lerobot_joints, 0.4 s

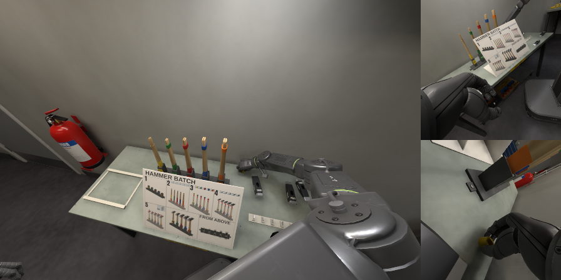R joints 33 54 -68 52 139 -32 -118, 488 -428 19, 26 -15 -95, 49 87 0, 13, tips 12 26 105, 20 52 106, 6 52 106, -8 34 55, -18 32 49. L joints 16 90 -44 87 136 -67 -70, 341 443 236, -34 -18 -92, -57 82 4, 23, tips 13 -21 105, 20 -58 105, 5 -57 105, -8 -34 55, -18 -33 49. Torso joints 808. Base. Head -25 44. Camera 127 -35 762, 65 -31 -70, -43 -90 0
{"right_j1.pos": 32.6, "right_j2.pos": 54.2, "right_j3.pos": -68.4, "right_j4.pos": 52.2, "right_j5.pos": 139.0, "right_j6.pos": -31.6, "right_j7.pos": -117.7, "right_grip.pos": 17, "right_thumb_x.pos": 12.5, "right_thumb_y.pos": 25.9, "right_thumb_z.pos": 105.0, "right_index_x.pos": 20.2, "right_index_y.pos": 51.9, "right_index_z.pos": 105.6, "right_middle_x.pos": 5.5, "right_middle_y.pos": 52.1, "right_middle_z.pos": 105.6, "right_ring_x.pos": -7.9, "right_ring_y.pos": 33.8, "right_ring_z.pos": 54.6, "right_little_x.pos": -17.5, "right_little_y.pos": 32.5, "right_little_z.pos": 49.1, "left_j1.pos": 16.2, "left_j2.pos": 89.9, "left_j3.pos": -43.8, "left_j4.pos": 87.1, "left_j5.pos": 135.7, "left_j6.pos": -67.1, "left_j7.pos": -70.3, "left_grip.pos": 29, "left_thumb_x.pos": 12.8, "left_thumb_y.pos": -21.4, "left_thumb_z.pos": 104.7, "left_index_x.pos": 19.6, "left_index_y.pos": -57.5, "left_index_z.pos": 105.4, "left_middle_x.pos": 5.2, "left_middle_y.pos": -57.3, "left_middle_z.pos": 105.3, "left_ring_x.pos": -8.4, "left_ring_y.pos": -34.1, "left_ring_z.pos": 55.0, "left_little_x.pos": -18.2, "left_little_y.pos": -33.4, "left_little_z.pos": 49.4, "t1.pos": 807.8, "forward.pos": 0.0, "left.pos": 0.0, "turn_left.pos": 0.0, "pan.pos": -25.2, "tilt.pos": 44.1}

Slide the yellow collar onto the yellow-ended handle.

{"right_j1.pos": 39.2, "right_j2.pos": 64.3, "right_j3.pos": -74.7, "right_j4.pos": 70.7, "right_j5.pos": 130.3, "right_j6.pos": -27.0, "right_j7.pos": -101.9, "right_grip.pos": 1, "right_thumb_x.pos": 14.3, "right_thumb_y.pos": 41.1, "right_thumb_z.pos": 100.1, "right_index_x.pos": 19.1, "right_index_y.pos": 43.9, "right_index_z.pos": 103.6, "right_middle_x.pos": 5.1, "right_middle_y.pos": 44.0, "right_middle_z.pos": 102.6, "right_ring_x.pos": -7.9, "right_ring_y.pos": 33.8, "right_ring_z.pos": 50.9, "right_little_x.pos": -16.6, "right_little_y.pos": 32.5, "right_little_z.pos": 46.1, "left_j1.pos": 16.2, "left_j2.pos": 89.9, "left_j3.pos": -43.8, "left_j4.pos": 87.1, "left_j5.pos": 135.7, "left_j6.pos": -67.1, "left_j7.pos": -70.4, "left_grip.pos": 29, "left_thumb_x.pos": 12.7, "left_thumb_y.pos": -21.5, "left_thumb_z.pos": 104.7, "left_index_x.pos": 19.6, "left_index_y.pos": -57.7, "left_index_z.pos": 105.4, "left_middle_x.pos": 5.2, "left_middle_y.pos": -56.6, "left_middle_z.pos": 105.2, "left_ring_x.pos": -8.5, "left_ring_y.pos": -34.3, "left_ring_z.pos": 54.9, "left_little_x.pos": -18.0, "left_little_y.pos": -33.5, "left_little_z.pos": 49.0, "t1.pos": 807.9, "forward.pos": 0.0, "left.pos": 0.0, "turn_left.pos": 0.0, "pan.pos": -25.2, "tilt.pos": 44.1}
